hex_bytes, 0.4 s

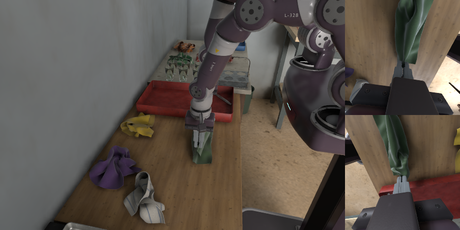R 121 520 852, 0 100 -1, -98 0 22, 2. L 86 562 675, 0 100 1, 98 0 -22, 7. Base. Camera 1419, -1 55 84, 100 2 0

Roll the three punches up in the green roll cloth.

7B4A2088A800800800FFF7F96BD84D800800800ED0800800800
